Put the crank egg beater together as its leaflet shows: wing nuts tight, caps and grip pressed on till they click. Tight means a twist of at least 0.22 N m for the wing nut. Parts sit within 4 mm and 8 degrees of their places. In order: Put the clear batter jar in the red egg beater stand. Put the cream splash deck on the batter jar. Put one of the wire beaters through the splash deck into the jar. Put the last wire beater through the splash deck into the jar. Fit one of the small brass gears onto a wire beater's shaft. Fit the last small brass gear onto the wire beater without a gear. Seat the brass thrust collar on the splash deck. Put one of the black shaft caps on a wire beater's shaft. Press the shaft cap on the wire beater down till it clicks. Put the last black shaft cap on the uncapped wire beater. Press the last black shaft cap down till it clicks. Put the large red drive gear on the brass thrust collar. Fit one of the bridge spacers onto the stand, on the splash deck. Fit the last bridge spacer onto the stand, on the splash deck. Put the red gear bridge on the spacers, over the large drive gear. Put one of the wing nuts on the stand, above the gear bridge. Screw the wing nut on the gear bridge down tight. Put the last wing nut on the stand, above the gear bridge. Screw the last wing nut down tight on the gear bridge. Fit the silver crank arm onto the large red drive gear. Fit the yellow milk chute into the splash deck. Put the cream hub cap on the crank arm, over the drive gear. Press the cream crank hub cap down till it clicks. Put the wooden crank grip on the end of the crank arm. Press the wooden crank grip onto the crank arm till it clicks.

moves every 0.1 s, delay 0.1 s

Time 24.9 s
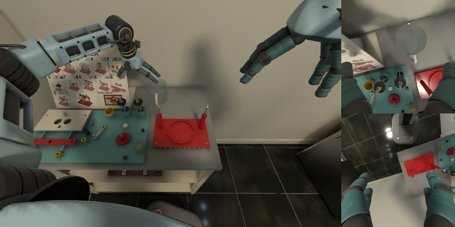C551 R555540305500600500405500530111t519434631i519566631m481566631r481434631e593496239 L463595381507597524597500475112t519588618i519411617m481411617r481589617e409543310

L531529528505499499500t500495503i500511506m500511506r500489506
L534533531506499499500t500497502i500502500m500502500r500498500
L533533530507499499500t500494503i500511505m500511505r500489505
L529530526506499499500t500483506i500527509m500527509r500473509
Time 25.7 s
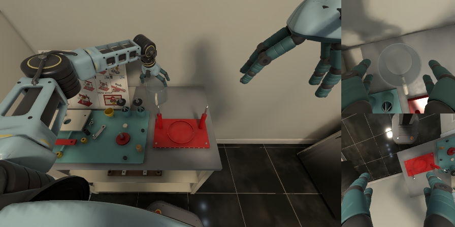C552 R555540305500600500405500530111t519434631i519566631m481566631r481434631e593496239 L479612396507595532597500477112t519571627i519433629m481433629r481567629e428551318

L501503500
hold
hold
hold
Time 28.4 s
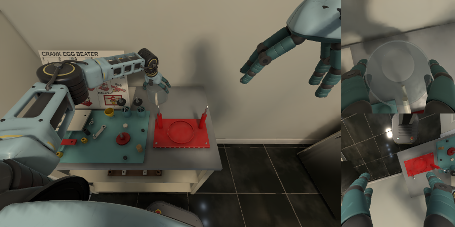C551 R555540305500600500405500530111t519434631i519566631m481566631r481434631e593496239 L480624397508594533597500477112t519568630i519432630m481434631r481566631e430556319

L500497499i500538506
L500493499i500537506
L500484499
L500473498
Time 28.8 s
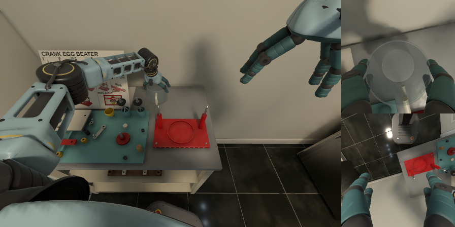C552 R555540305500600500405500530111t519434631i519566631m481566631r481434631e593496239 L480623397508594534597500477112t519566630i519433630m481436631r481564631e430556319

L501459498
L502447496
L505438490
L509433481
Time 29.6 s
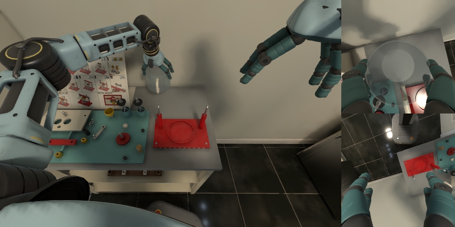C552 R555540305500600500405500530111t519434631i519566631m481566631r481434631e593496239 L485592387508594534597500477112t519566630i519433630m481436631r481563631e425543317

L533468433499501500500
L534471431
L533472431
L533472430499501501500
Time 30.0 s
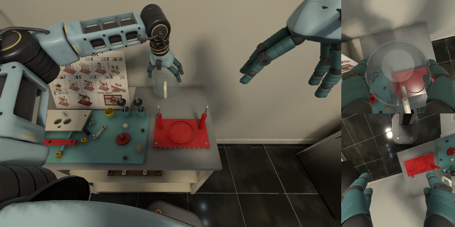C552 R555540305500600500405500530111t519434631i519566631m481566631r481434631e593496239 L494583370508594534597500476112t519566630i519433630m481436631r481563631e422537315

L534473430
L534477431499502501500
L531495435
L527517443
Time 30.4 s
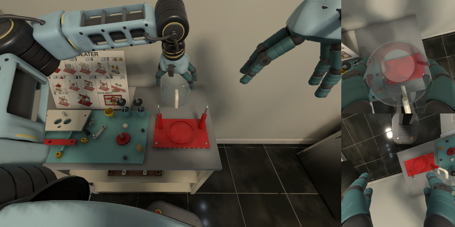C552 R555540305500600500405500530111t519434631i519566631m481566631r481434631e593496239 L506574347508594534597501475112t519566630i519433630m481436631r481563631e426531315

L519542459e516510507
L511561475e511519508
L504571488t499478505i501538506e506526508
L501575494e505528507
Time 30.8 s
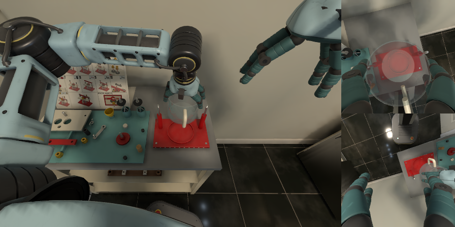C551 R555540305500600500405500530111t519434631i519566631m481566631r481434631e593496240 L512587335508594534597501475112t519566630i519433630m481436631r481563631e431533317

L499570496
L499562497
L499548497
L499535498
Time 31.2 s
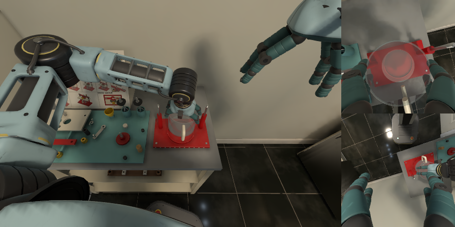C552 R555540305500600500405500530111t519434631i519566631m481566631r481434631e593496239 L512606334508594533597501475112t519566630i519433630m481436631r481563631e433541319

L499521498
hold
L499504498
hold
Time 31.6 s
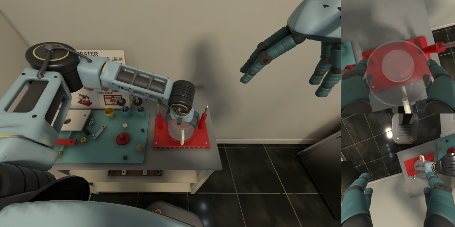C552 R555540305500600500405500530111t519434631i519566631m481566631r481434631e593496239 L512615334508594533597501474112t519566630i519433630m481436631r481563631e433545319

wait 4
L499499500
hold
hold
hold
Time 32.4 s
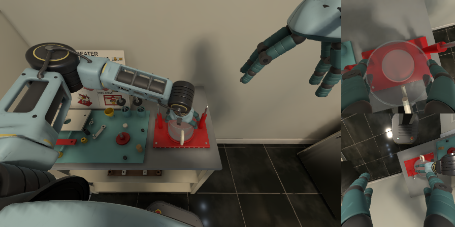C552 R555540305500600500405500530111t519434631i519566631m481566631r481434631e593496239 L512616334508594533597501474112t519566630i519433630m481436631r481563631e433545319

L500501499501500499500
L500503499502500499500
L500505499
L500506499
L500507499
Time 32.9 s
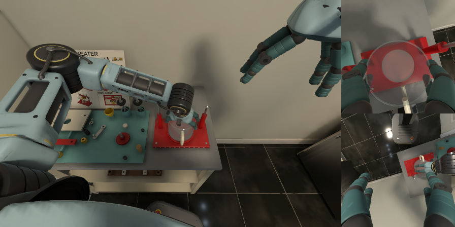C552 R555540305500600500405500530111t519434631i519566631m481566631r481434631e593496239 L512617334509593535597500474112t519566630i519433630m481436631r481563631e433546319

L500507499i501539506m501533505r501468505
L500506498
L500505498
hold
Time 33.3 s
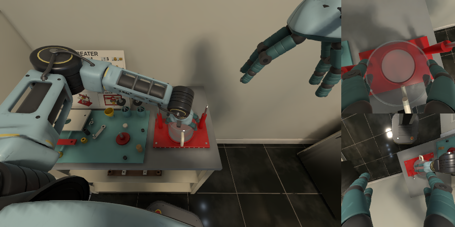C552 R555540305500600500405500530111t519434631i519566631m481566631r481434631e593496239 L512619334509593535597500474112t519566630i519433630m481436631r481563631e434547320

L499502499
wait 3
Lt500484504i500529506m500525505r500476505
Lt500495502i500510503m500508502r500492502
Lt500501500i500499500m500499500r500501500
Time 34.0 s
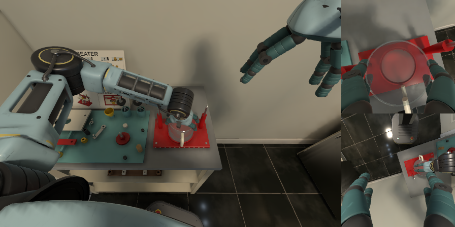C551 R555540305500600500405500530111t519434631i519566631m481566631r481434631e593496240 L512620334509593535597500474112t519566630i519433630m481436631r481564631e434547320

Lt500503500i500497499m500497500r500503500
Lt500504499i500495498m500495499r500504499
Lt500513491i500486490m500485490r500514491
Lt500514490i500486490m500485489r500515490
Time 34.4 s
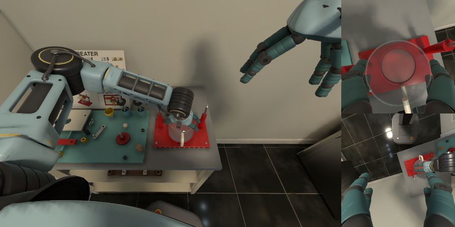C551 R555540305500600500405500530111t519434631i519566631m481566631r481434631e593496240 L512620334509593535597500474112t519571629i519429629m481431630r481569630e434547320

Lt500509493i500492494m500489491r500512491
Lt500502499i500498499m500496497r500504497
L500499499t500498501i500501501m500500501
Lr500499501
Lm500501501r500499501
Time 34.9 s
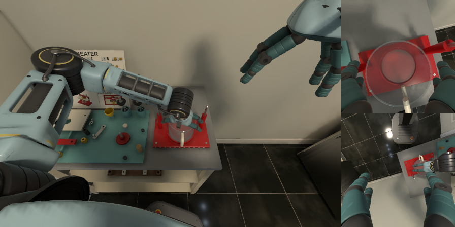C551 R555540305500600500405500530111t519434631i519566631m481566631r481434631e593496239 L512620334509593535597500474112t519581622i519419622m481419622r481581621e434547320

L500497499i500501500
L500491499
L500482499
L500469499
L500456499
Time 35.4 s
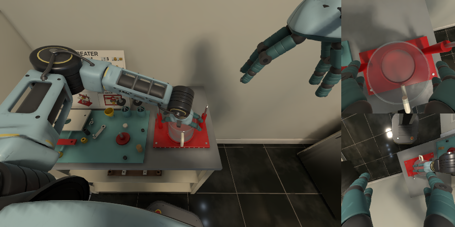C552 R555540305500600500405500530111t519434631i519566631m481566631r481434631e593496239 L512618334509593535597500474112t519580622i519420622m481420623r481580622e433546320

L499441499
L495432500500498500500
L481432501499493500500e482469490
L465439502498487501500e471473487
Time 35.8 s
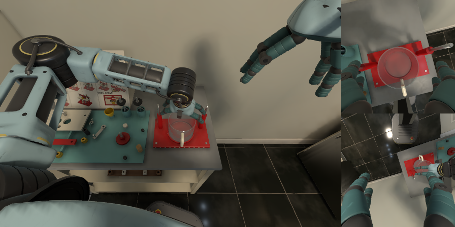C552 R555540305500600500405500530111t519434631i519566631m481566631r481434631e593496239 L512602335509593535597500475112t519580622i519420622m481420623r481580622e431540318

L446456505496481501500
L432473507495476501500
L423487508494473501500
L419494508494471501500
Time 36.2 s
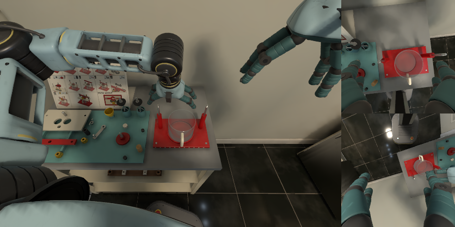C551 R555540305500600500405500530111t519434631i519566631m481566631r481434631e593496240 L498587336504594533600499491112t519580622i519420622m481420623r481580622e419534314

L418498508494470500500
L418499507494470500500
L418500508494470500500
L418500508494471499500
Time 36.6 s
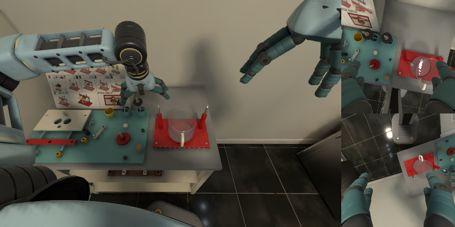C552 R555540305500600500405500530111t519434631i519566631m481566631r481434631e593496239 L473585339495596527598499522112t519580622i519420622m481420623r481580622e402538304

L418500508494471499500
L417500508494471498500
L417500507494470498500
L417501507495470498500
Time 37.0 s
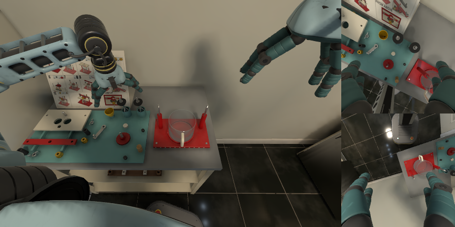C551 R555540305500600500405500530111t519434631i519566631m481566631r481434631e593496240 L448585342491598519586499550112t519580622i519420622m481420623r481580622e389544291

L418506507495470498500
L419512507496471498500
L421521507496472497500
L424530507497473497500
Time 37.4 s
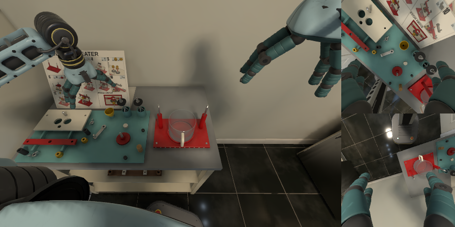C551 R555540305500600500405500530111t519434631i519566631m481566631r481434631e594496240 L423587344490599510567499575112t519580622i519420622m481420623r481580622e382549280

L426538507498474497500
Re500500502 L429543506498475497500e495510484
L430546505499476497500
L432547505499476497500
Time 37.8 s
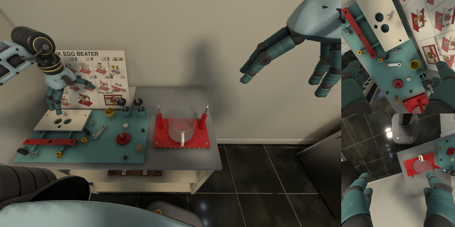C551 R555540305500600500405500530111t519434631i519566631m481566631r481434631e594497240 L400597347493600503543500590112t519580622i519420622m481420623r481580622e380552273

L432548505499476497500
L434547505499477497500
L439544504500479498500
L447540503501482498500
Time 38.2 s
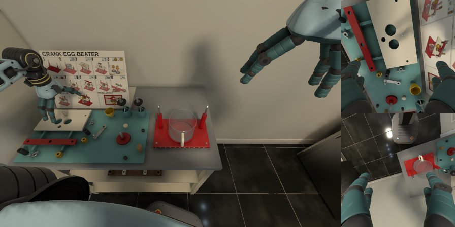C551 R555540305500600500405500530111t519434631i519566631m481566631r481434631e594497240 L382610349497600500522501597112t519580622i519420622m481420622r481580622e380553273

L460532502501486499500
L472525500501490500500
L483516499
hold
